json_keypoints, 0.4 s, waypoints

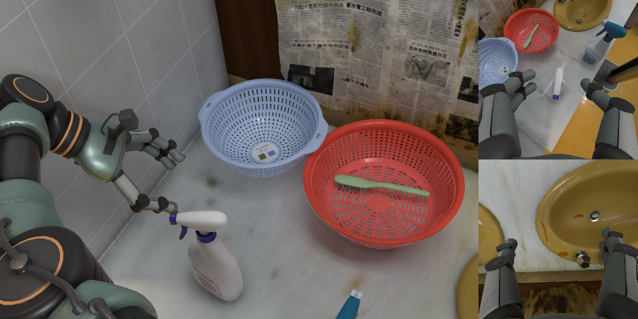R 545 -237 213, 0 0 -100, 0 100 0, 126, tips 0 -75 146, 12 74 147, -12 74 147. L 370 673 332, 35 -57 -74, -85 -52 0, 69, tips 0 44 145, 12 -42 146, -12 -43 147. Camera 18 267 982, 51 39 -77, 49 -86 -11
{"right": {"points": [544.8, -236.7, 333.2, 544.5, -310.0, 213.4, 544.6, -163.9, 213.0], "thumb": [0.0, -74.9, 145.6], "index": [11.5, 73.6, 146.7], "middle": [-11.5, 73.6, 146.7]}, "left": {"points": [327.6, 742.0, 420.4, 332.1, 649.9, 331.4, 408.3, 696.8, 331.7], "thumb": [0.0, 44.0, 145.1], "index": [11.5, -42.5, 146.4], "middle": [-11.5, -42.5, 146.5]}}

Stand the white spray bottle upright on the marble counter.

{"right": {"points": [544.4, -236.5, 333.4, 544.2, -309.8, 213.6, 544.4, -163.7, 213.3]}, "left": {"points": [328.5, 740.2, 420.4, 332.9, 648.1, 331.4, 409.4, 695.3, 331.7], "thumb": [0.0, 44.3, 145.1], "index": [11.5, -42.8, 146.4], "middle": [-11.5, -42.7, 146.4]}}
